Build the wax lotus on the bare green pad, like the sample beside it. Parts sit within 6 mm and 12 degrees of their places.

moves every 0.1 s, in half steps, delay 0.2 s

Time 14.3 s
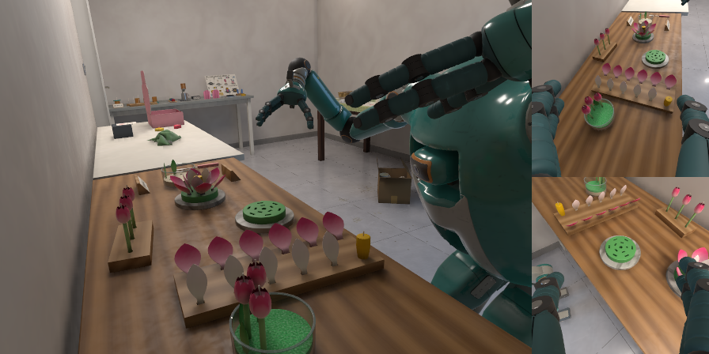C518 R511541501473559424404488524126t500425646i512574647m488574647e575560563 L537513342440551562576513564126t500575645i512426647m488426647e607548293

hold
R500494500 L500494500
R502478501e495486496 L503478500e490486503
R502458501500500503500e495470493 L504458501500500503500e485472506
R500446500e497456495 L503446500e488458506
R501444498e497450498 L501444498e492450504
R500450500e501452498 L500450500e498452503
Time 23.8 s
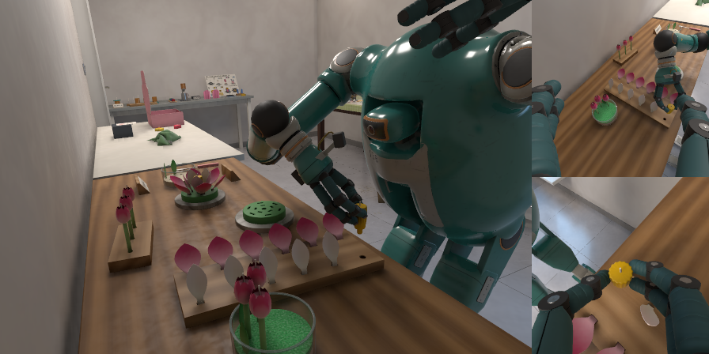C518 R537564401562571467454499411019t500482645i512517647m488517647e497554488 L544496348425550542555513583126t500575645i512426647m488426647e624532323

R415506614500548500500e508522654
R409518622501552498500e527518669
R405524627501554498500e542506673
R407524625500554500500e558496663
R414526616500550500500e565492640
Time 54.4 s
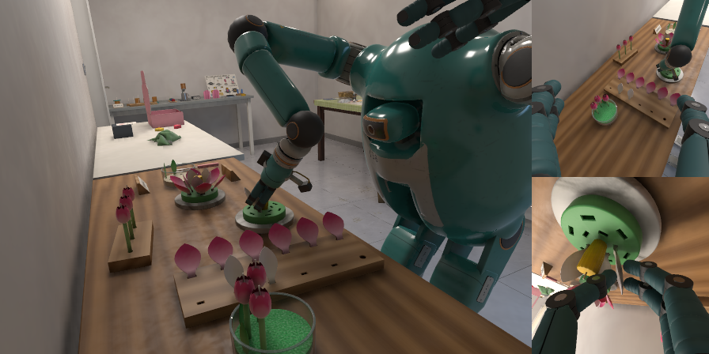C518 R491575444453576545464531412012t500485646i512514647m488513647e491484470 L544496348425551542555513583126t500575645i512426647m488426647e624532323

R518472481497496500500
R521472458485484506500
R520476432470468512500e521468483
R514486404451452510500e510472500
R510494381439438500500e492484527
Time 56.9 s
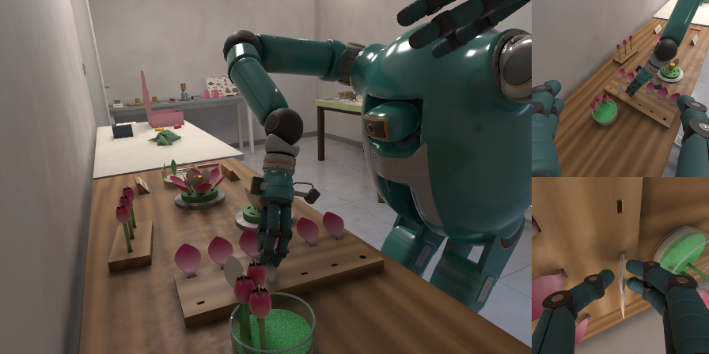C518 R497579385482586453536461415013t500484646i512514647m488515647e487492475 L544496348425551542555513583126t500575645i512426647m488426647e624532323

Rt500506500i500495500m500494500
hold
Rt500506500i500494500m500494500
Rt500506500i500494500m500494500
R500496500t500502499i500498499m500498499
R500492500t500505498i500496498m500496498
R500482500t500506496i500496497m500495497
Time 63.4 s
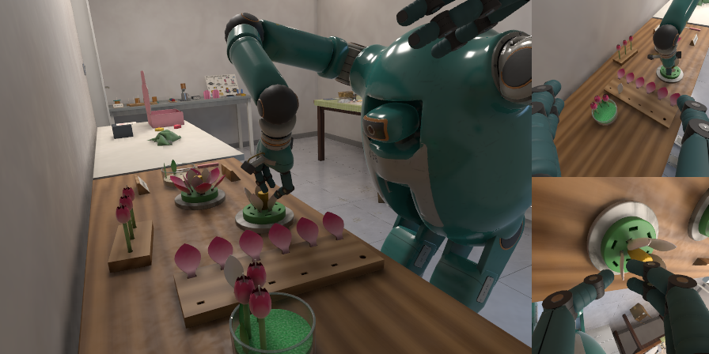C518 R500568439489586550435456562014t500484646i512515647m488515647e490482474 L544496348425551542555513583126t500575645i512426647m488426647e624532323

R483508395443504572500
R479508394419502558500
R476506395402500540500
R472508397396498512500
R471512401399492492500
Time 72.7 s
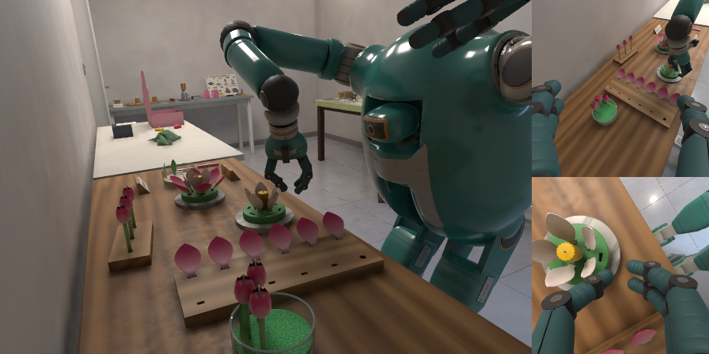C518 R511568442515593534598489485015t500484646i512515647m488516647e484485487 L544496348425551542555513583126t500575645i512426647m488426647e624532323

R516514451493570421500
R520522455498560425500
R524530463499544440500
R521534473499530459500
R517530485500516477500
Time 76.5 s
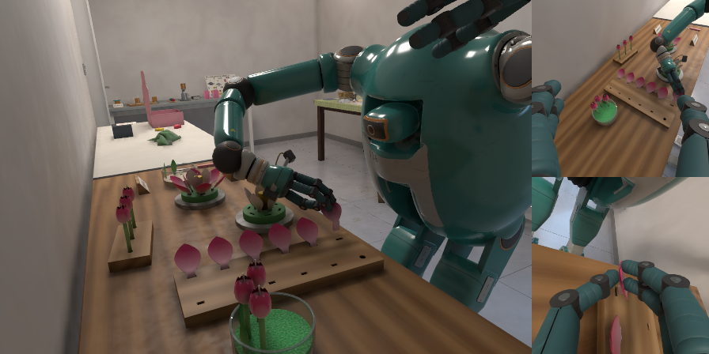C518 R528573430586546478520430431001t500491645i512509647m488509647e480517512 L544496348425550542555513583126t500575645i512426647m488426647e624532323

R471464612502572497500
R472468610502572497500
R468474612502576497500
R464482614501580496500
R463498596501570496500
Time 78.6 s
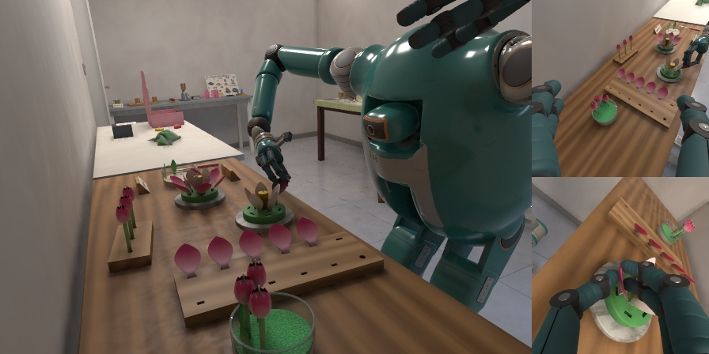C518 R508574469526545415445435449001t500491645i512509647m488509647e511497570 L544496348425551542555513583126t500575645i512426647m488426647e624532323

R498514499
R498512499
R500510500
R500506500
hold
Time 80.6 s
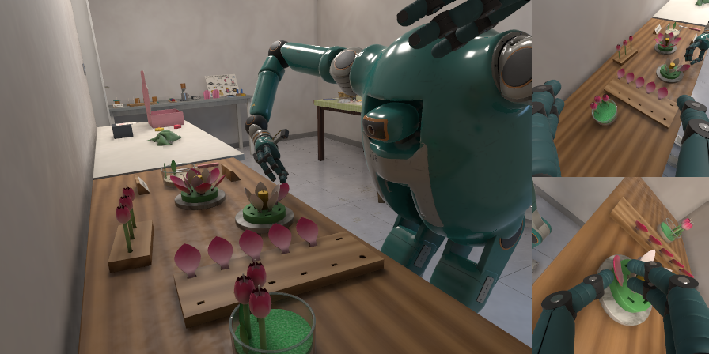C518 R506571477526545415445434448015t500484646i512516647m488515647e516491573 L544496348425551542555513583126t500575645i512426647m488426647e624532323

R494462488493490525500
R491468483491486534500
R489480476490484545500
R488490470488482554500
R486498463486478563500
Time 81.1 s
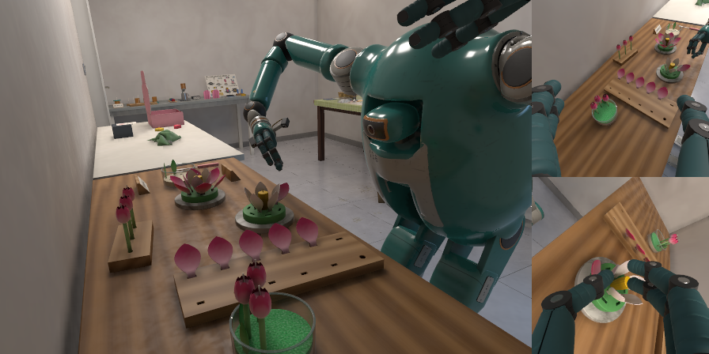C518 R503562473522546414470419449015t500484646i512516647m488515647e519487573 L544496348425551542555513583126t500575645i512426647m488426647e624532323

R483504461487474571500
R479504456486472583500
R478504450487470591500
R478502447490468597500e468526480
R478502447493468599500
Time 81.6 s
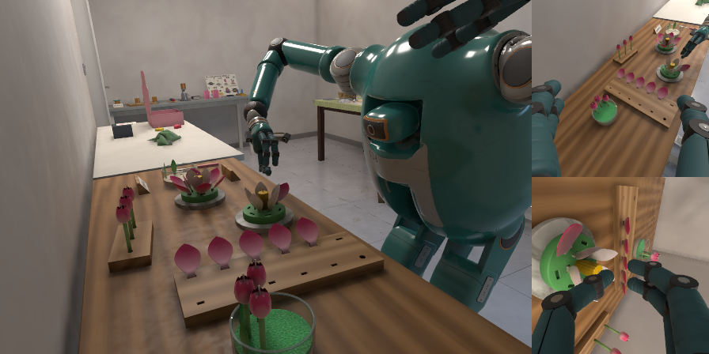C518 R498562461512546412542417463015t500484646i512516647m488515647e513493571 L544496348425551542555513583126t500575645i512426647m488426647e624532323

R476500446495470600500
R478500447499472598500
R481498447503472596500
R481496447505474593500
R482498448509476591500
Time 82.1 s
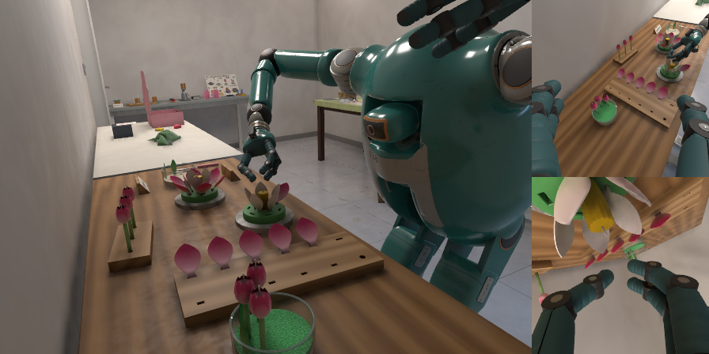C518 R492562447495545411598486487015t500484646i512516647m488515647e503500564 L544496348425551542555513583126t500575645i512426647m488426647e624532323

R485498448514476592500
R486498446520476594500
R485500445525478594500
R485500445531478593500
R485502445534478593500
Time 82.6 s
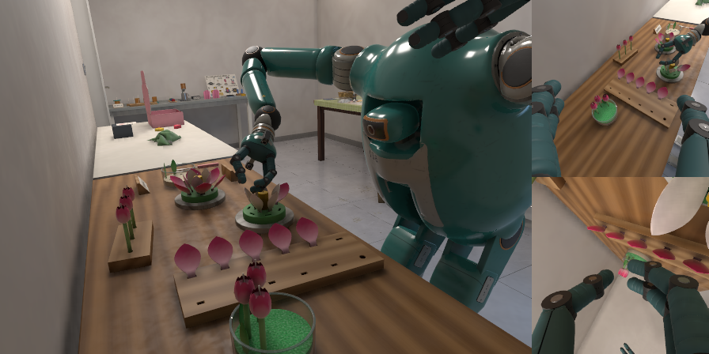C518 R488561432476544414574566513015t500484646i512516647m488515647e490496546 L544496348425551542555513583126t500575645i512426647m488426647e624532323

R488502447536480587500
R490502451536484577500
R491502457535486566500
R491504463534488557500e493464395
R492508468531490548500
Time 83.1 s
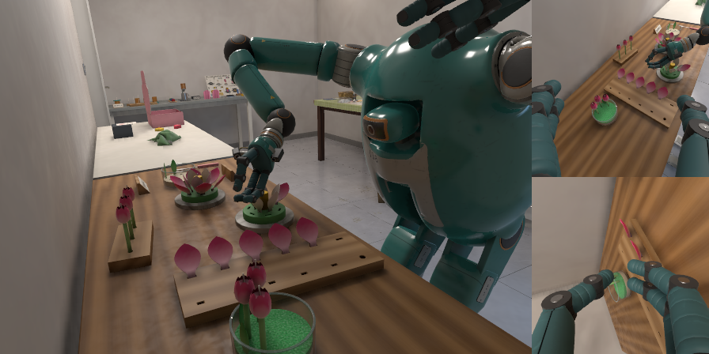C518 R484562419457544421506588547015t500484646i512516647m488515647e482488516 L544496348425551542555513583126t500575645i512426647m488426647e624532323

R494516472526492538500
R493530477521496529500
R490542480515498520500
R492546481510498510500
R491546485505498507500
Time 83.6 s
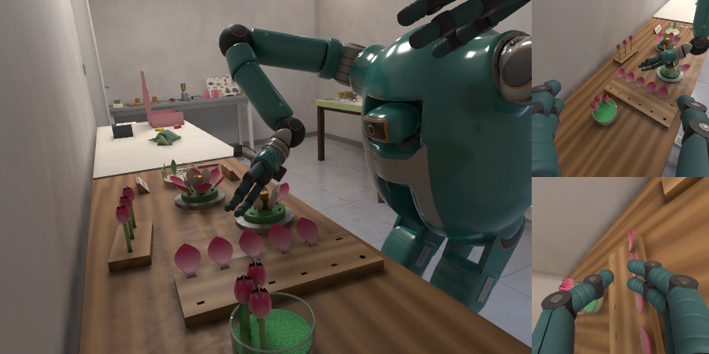C518 R482568412447545428475573564015t500484646i512516647m488515647e482487495 L544496348425551542555513583126t500575645i512426647m488426647e624532323

R493538489
R495528493
R498514496
hold
hold
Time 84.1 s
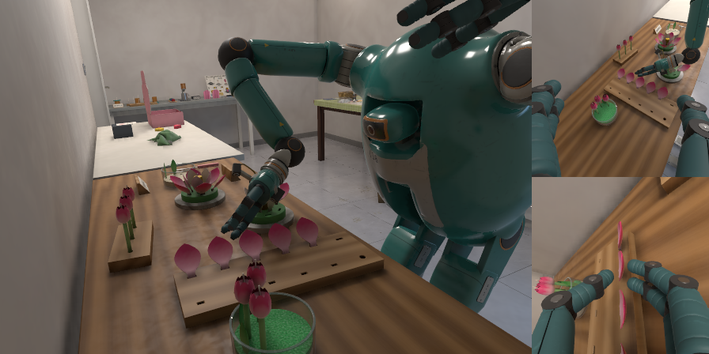C518 R480576409446544429472571565015t500484646i512516647m488515647e482494490 L544496348425551542555513583126t500575645i512426647m488426647e624532323

R492504494501500498500
R484510485
R480514477
R479518475
R482516478
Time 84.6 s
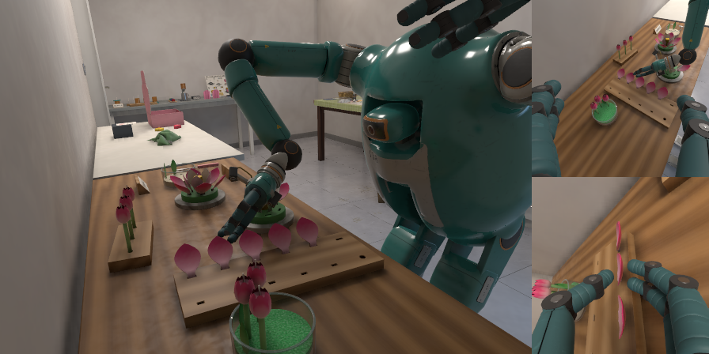C518 R478578407446545429472570565015t500484646i512516647m488515647e482495490 L544496348425551542555513583126t500575645i512426647m488426647e624532323

R487512484
R493506492
hold
hold
Rt500505500i500495500m500495500
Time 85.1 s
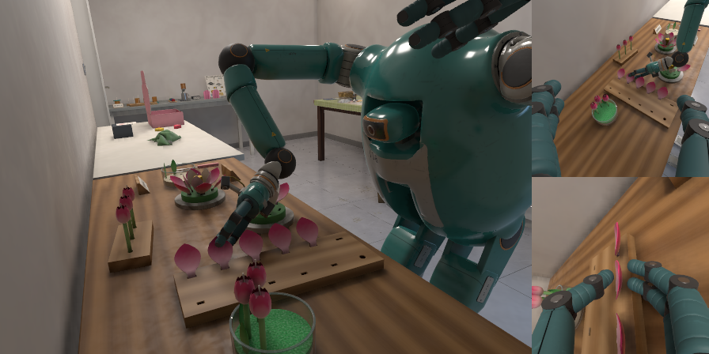C518 R475581402446545429472570565015t500484646i512516647m488515647e482498487 L544496348425551542555513583126t500575645i512426647m488426647e624532323

Rt500506500i500494500m500494500
Rt500506500i500494500m500494500
Rt500506500i500493500m500494500
R500498500t500506500i500493500m500494500
R500494500t500502499i500497499m500498499
R500488500t500505498i500496498m500496498
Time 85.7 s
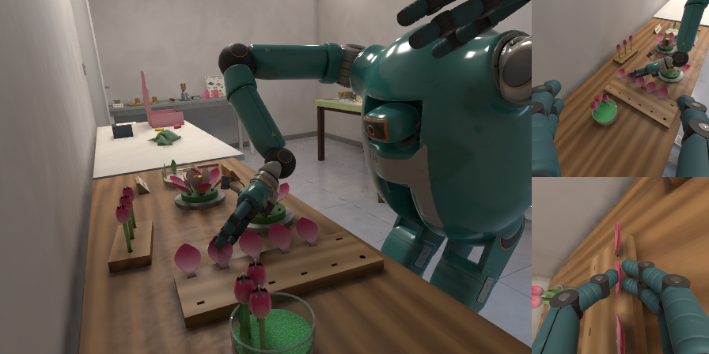C518 R475581403446545429472570565000t500492646i512508648m488508647e482497487 L544496348425551542555513583126t500575645i512426647m488426647e624532323

R500476500t500505496m500495497e504474498
R500466500t500506497i500496498
R500452500m500495498
R500444503500498500500
R499434507502490501500
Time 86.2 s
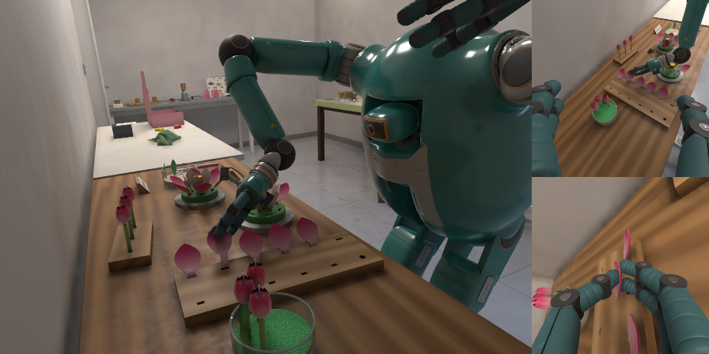C518 R474575403446545429472570566000t500493645i512506647m488507646e483492487 L544496348425551542555513583126t500575645i512426647m488426647e624532323

R500430513502480501500
R500432523500466500500
R500438533503452500500
R501450541503442500500
R502464542502438501500
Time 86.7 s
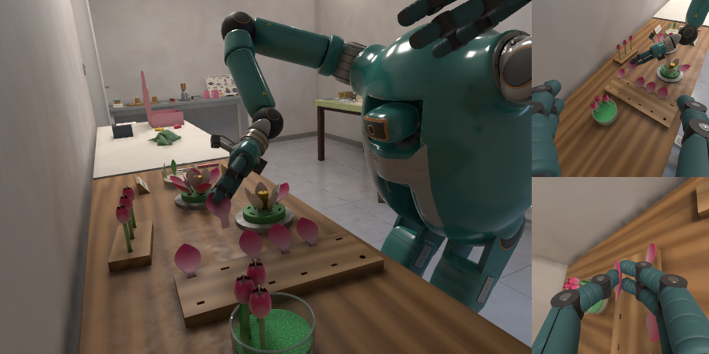C518 R475556407464546419457569558000t500493645i512506647m488507646e484476506 L544496348425550542555513583126t500575645i512426647m488426647e624532323

R500484538502444501500
R497494533503454502500
R495498532503460502500
R498500532503456502500e505596552
R500504536503448502500e502580527
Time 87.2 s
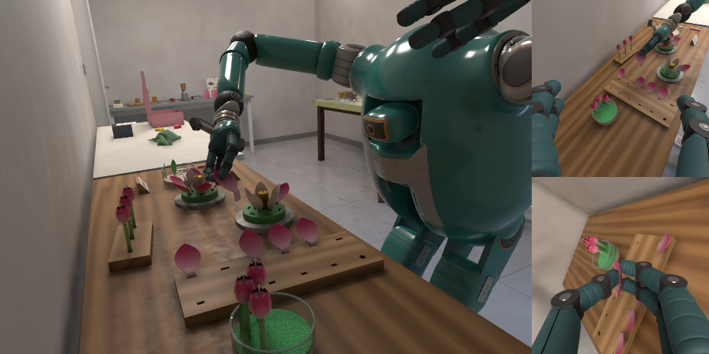C518 R476551416501549413435567536000t500493645i512506647m488507646e485487531 L544496348425551542555513583126t500575645i512426647m488426647e624532323

R503506538500440503500e496564499
R503514541499432502500e489552476
R505524545499424504500e481544450
R506540548499420504500e477542426
R506550548499420504500
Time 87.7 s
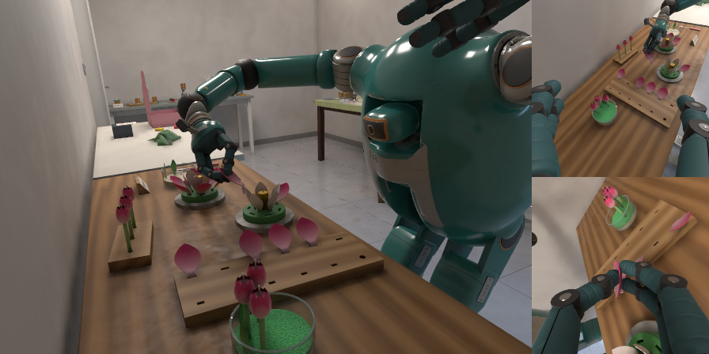C518 R476554426543551426424565500000t500493645i512506647m488507646e485506536 L544496348425551542555513583126t500575645i512426647m488426647e624532323

R510560546501426506500
R510562539501438506500
R509552530502454504500
R510540520500470503500
R506524512500486503500
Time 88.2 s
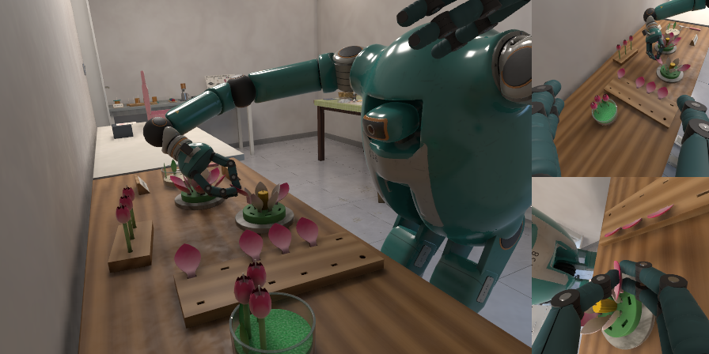C518 R479569440579553468438562452000t500493645i512506647m488507646e481519513 L544496348425551542555513583126t500575645i512426647m488426647e624532323

R503512505
hold
hold
hold
R502504501499498502500
R503508502
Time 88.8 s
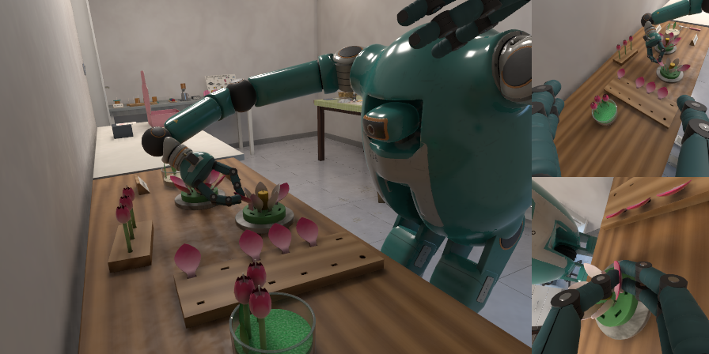C518 R480573442580554473441562448000t500493645i512506647m488507646e481520512 L544496348425551542555513583126t500575645i512426647m488426647e624532323

R503510502499498502500
R502508501
R501508498
R501510498
R500512500
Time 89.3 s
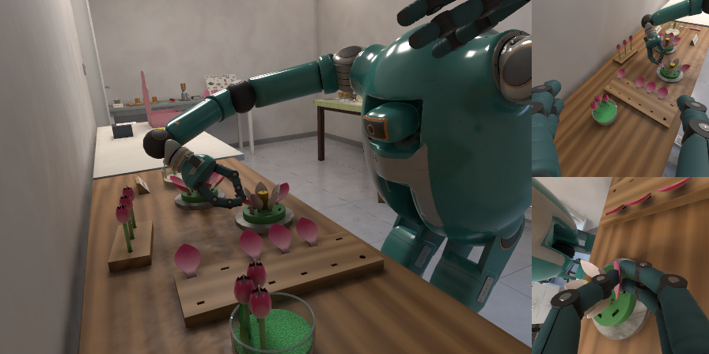C518 R480575442580555474441560446000t500493645i512506647m488507646e481521512 L544496348425551542555513583126t500575645i512426647m488426647e624532323

R500512500
R500512500
R500512500
hold
hold
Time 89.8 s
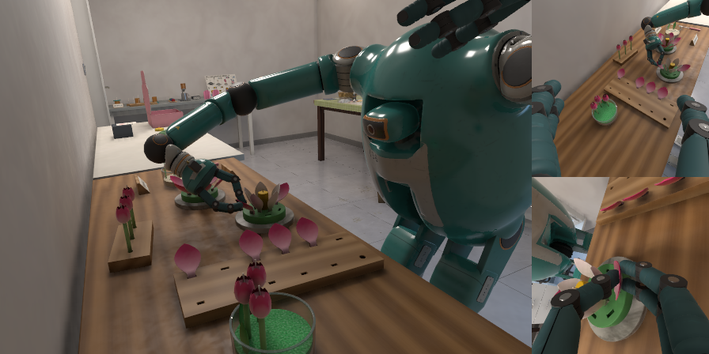C518 R480578442580555474441560446000t500493645i512506647m488507646e481523511 L544496348425551542555513583126t500575645i512426647m488426647e624532323

hold
Rt500503499i500498499m500498499
R498500499t500501500i500499500m500499500
Rt500498500i500502500m500502500
R497500498t500497500i500503500m500503500
Rt500496500i500504500m500504500
R497498500t500493500i500507500m500507500
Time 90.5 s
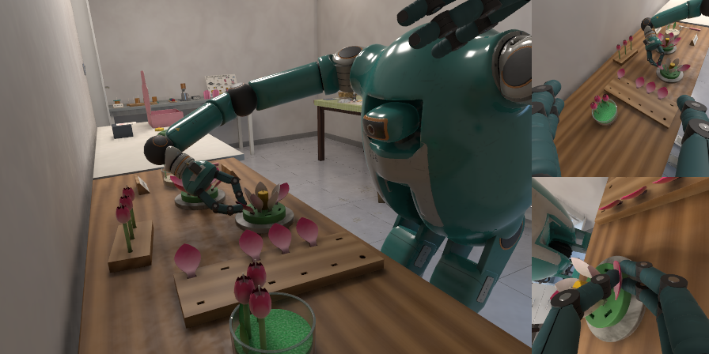C518 R480578442580555474441560446000t500491645i512508647m488508647e481523510 L544496348425551542555513583126t500575645i512426647m488426647e624532323

R492494504
R487490507
R481484508
R475478509m500501500
R475468509502500501500
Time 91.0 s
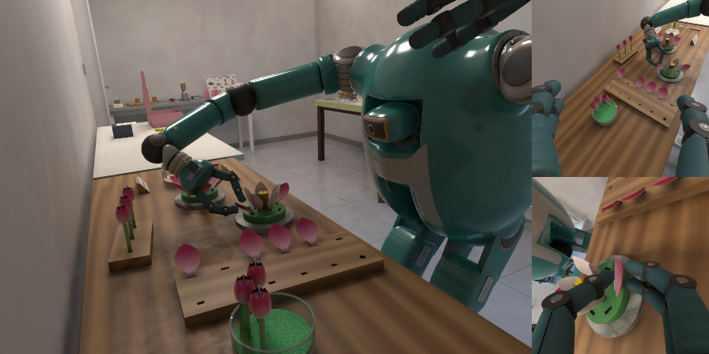C518 R478577443580555474441560446014t500484645i512515647m488515647e481522509 L544496348425551542555513583126t500575645i512426647m488426647e624532323

R482460506506504499500
R505462497517514495500e495468516
R530466481530526491500
R554474466545540485500
R568480459556550480500
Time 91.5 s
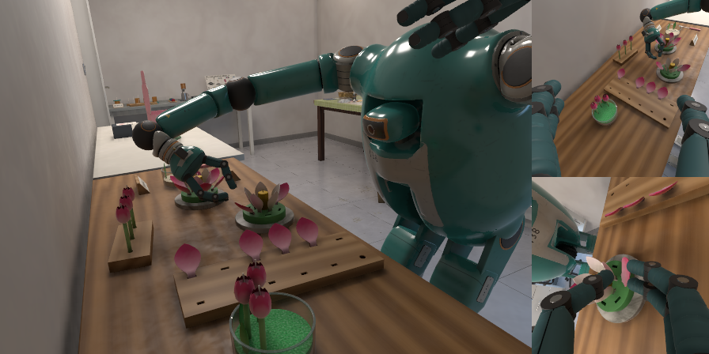C518 R475568443579556473439566456014t500484645i512515647m488515647e480516512 L544496348425551542555513583126t500575645i512426647m488426647e624532323

R574490454563556478500
R577500451564560477500
R581518449563560475500e499470502
R582532450560560476500e497474488
R568540459549548480500
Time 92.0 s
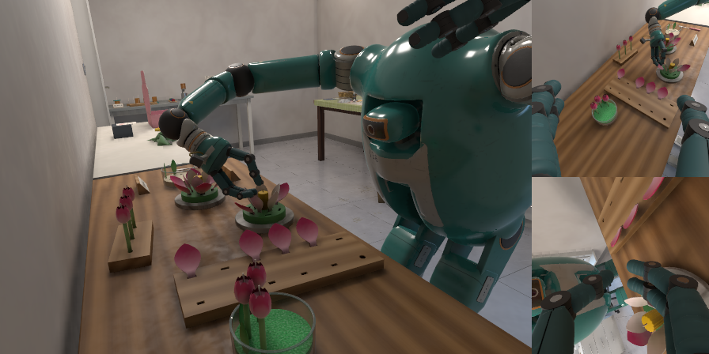C518 R492565433574559467444581519014t500484645i512515647m488515647e480509517 L544496348425551542555513583126t500575645i512426647m488426647e624532323

R550538468535536484500
R530532481519520492500
R513520493
R504510498
R501504498
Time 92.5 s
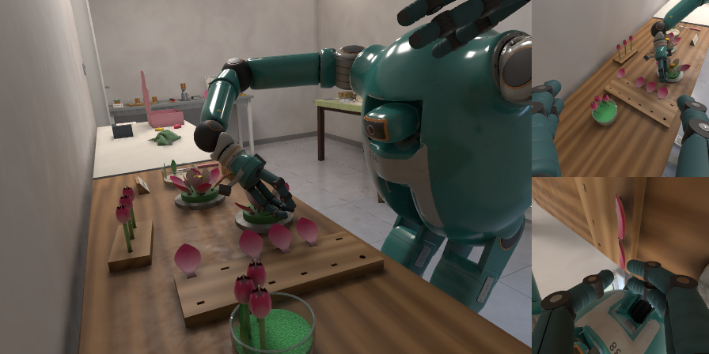C518 R508574423569562462472570565014t500484645i512515647m488515647e479507512 L544496348425551542555513583126t500575645i512426647m488426647e624532323

R498500499500500500500
hold
R500500500
hold
R504506498
R512512494
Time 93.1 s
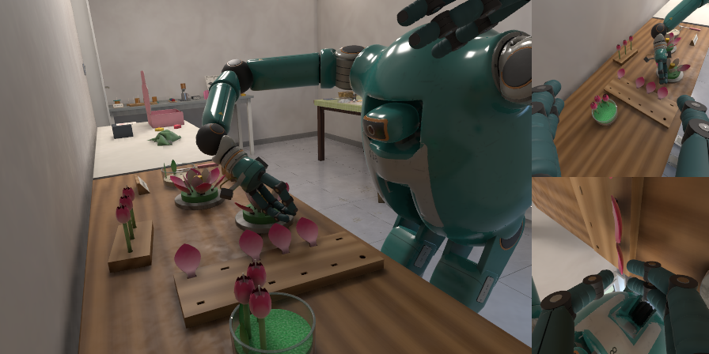C518 R509575423569562462472570565014t500484645i512515647m488515647e479507512 L544496348425551542555513583126t500575645i512426647m488426647e624532323

R519520489
R524524486
R526524487
R519518489
R511512493
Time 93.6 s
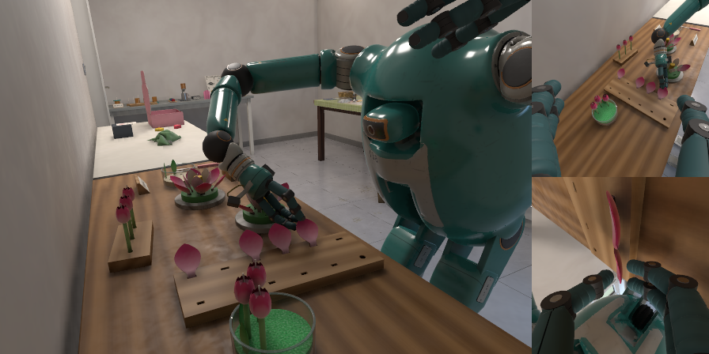C518 R513580421569562462472571565014t500484645i512515647m488515647e479510510 L544496348425551542555513583126t500575645i512426647m488426647e624532323

R505506497
hold
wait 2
Rt500505500i500495500m500495500
hold
Rt500505500i500494500m500495500
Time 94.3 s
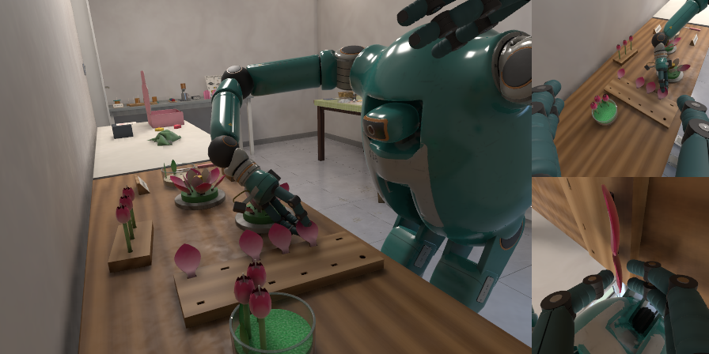C518 R515582419569562462472571565014t500484645i512515647m488515647e479511508 L544496348425551542555513583126t500575645i512426647m488426647e624532323

Rt500505500i500494500m500495500
Rt500505500i500494500m500495500
Rt500505500i500495500m500495500
R500496500t500501499i500498499m500499499
R500490500t500504497i500496497m500497498
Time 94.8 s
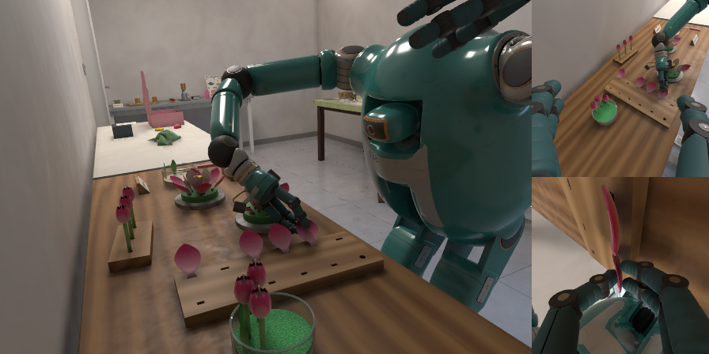C518 R515582419569562462472571565000t500491646i512507647m488508647e480511508 L544496348425551542555513583126t500575645i512426647m488426647e624532323

R500482500t500505497
R499474502i500496498m500496499
R499470502500496500500
R499470502500494500500
R498474503500486500500e498482486
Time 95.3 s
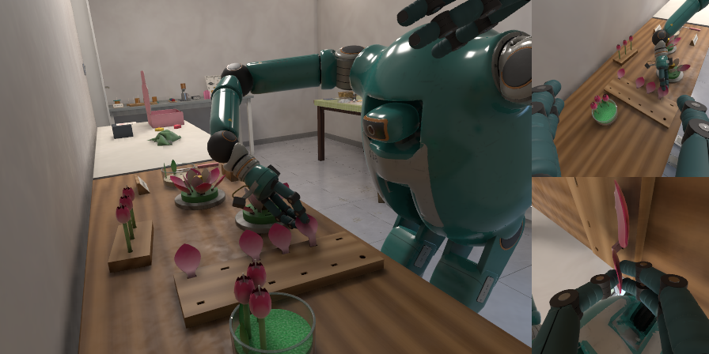C518 R515578420569562462472571565000t500492645i512506646m488507646e479509509 L544496348425551542555513583126t500575645i512426647m488426647e624532323

R495478503500474500500
R492486504500458500500
R489490504502442501500
R485496506502426504500
R484498508502412504500e526508370
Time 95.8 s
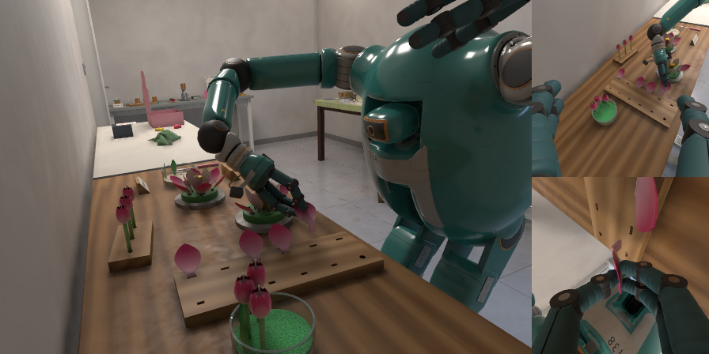C518 R514572421576562481457570556000t500492645i512506646m488506646e480507498 L544496348425551542555513583126t500575645i512426647m488426647e624532323

R484498508502402504500e541504357
R485498509501392506500e556500358
R490500510501388506500e565490373
R491498511498388506500e565460388
R490498513498388506500e564434415
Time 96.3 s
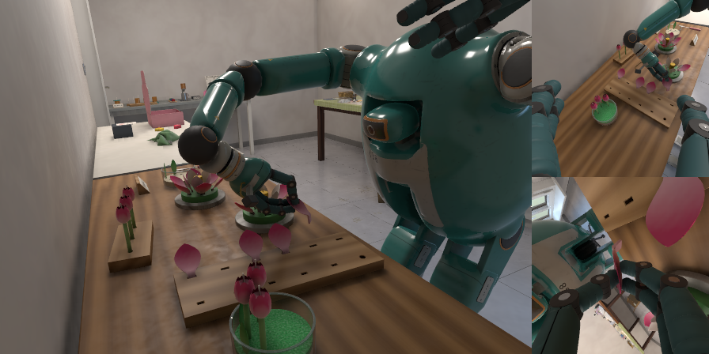C518 R509571425561565546426567503000t500492645i512506646m488506646e491508464 L544496348425551542555513583126t500575645i512426647m488426647e624532323

R489496517497388508500e549432442
R491496518496390505500e532436472
R491498521495392503500e519438489
R491496521495396503500e510438503
R492496519496406502500e503446512
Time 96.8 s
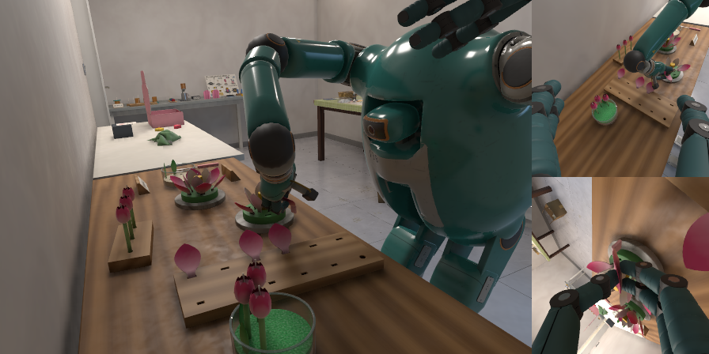C518 R504570429491567573457564436000t500492645i512506646m488506646e503491451 L544496348425551542555513583126t500575645i512426647m488426647e624532323

R494498518496422499500e499454517
R494504518496436499500e499460517
R494506518497452500500e495476516
R495510516500466500500e493492512
R496510512500480500500e497494508
